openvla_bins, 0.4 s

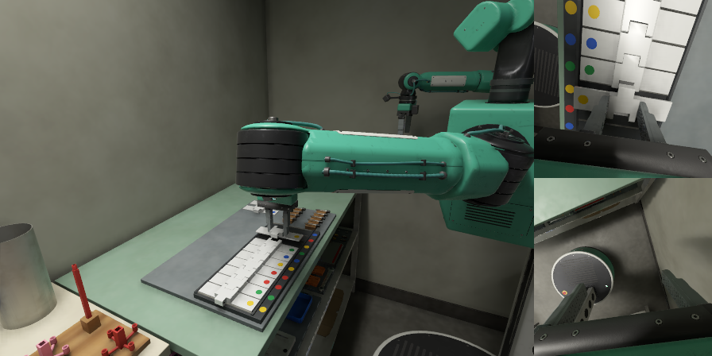R 598 -201 1208, 4 95 30, 61 -26 75, 110. L 34 153 832, 4 95 30, -88 -10 45, 41. Base. Camera 465, -4 -95 -30

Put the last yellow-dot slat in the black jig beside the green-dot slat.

128 128 128 128 128 128 255 129 139 132 129 127 130 72 128 128 128
